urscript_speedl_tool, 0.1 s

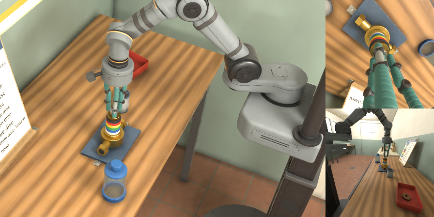R -18 1230 1344, 0 100 0, 91 0 -42, 27. Camera 1394, 8 67 74, 99 -12 0

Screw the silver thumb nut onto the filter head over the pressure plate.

speedl(in_tool([0.000, 0.000, 0.000, 0.01, 0.00, 2.24]), a=5)
rq_move(212)
